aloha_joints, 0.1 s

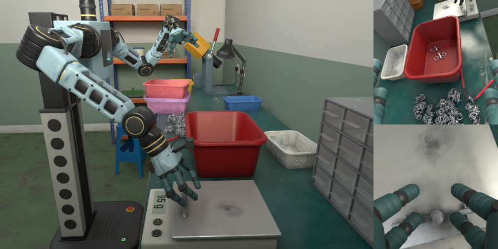R joints 76 96 -110 85 -87 22 -86, 426 -629 101, 54 -14 -83, -25 -97 0, 32, tips 19 -25 131, 19 24 131, -19 24 131, -19 -24 131. L joints 39 37 -9 120 -87 88 -133, 447 101 424, 22 -83 -52, -94 -4 -35, 112, tips 19 66 131, 19 -66 131, -19 -66 131, -19 66 131. Torso joints 691. Camera 384 -1240 487, 6 95 -32, 100 -6 0
[0.686, 0.643, -0.158, 2.100, -1.519, 1.536, -2.327, 1.00, 0.019, 0.066, 0.131, 0.019, -0.066, 0.131, -0.019, -0.066, 0.131, -0.019, 0.066, 0.131, 1.332, 1.684, -1.928, 1.486, -1.525, 0.383, -1.509, 0.29, 0.019, -0.025, 0.131, 0.019, 0.024, 0.131, -0.019, 0.024, 0.131, -0.019, -0.024, 0.131, 0.691]

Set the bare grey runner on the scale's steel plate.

[0.685, 0.643, -0.158, 2.100, -1.519, 1.536, -2.327, 1.00, 0.019, 0.066, 0.131, 0.019, -0.066, 0.131, -0.019, -0.066, 0.131, -0.019, 0.066, 0.131, 1.340, 1.705, -1.910, 1.508, -1.542, 0.408, -1.503, 0.38, 0.019, -0.033, 0.131, 0.019, 0.033, 0.131, -0.019, 0.033, 0.131, -0.019, -0.033, 0.131, 0.691]
